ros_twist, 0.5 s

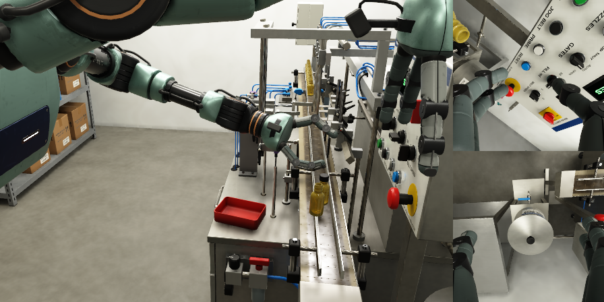R 634 10 593, 0 0 -100, 0 100 0, 126, tips 0 -75 146, 12 74 147, -12 74 147. L 583 428 392, 93 -32 -20, 34 49 81, 55, tips 0 39 146, 12 -33 147, -12 -33 147. Camera 498 -450 759, -14 91 -40, 99 15 0

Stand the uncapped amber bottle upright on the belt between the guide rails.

right_twist: {linear: {x: 0.000, y: 0.000, z: 0.000}, angular: {x: 0.00, y: 0.00, z: 0.00}}
right_gripper: {position: 0.126}
right_thumb: {thumb_x: 0.000, thumb_y: 0.000, thumb_z: 0.000}
right_index: {index_x: 0.000, index_y: 0.000, index_z: 0.000}
right_middle: {middle_x: 0.000, middle_y: 0.000, middle_z: 0.000}
left_twist: {linear: {x: 0.002, y: 0.005, z: -0.036}, angular: {x: -0.44, y: 0.37, z: 0.67}}
left_gripper: {position: 0.049}
left_thumb: {thumb_x: 0.000, thumb_y: -0.018, thumb_z: 0.000}
left_index: {index_x: 0.000, index_y: 0.002, index_z: 0.002}
left_middle: {middle_x: 0.000, middle_y: 0.002, middle_z: 0.002}
